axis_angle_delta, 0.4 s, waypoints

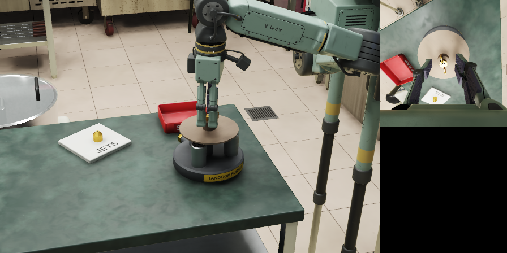R 581 338 138, 0 0 -100, 29 96 0, 52. Base. Camera 784 1562 803, -11 -86 -49, -99 13 0

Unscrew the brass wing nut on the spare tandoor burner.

position: 0.0 0.0 0.0; rotation: 0.00 0.00 -1.00 27.2; gripper: 5.2
base: 0.0 0.0 0.0
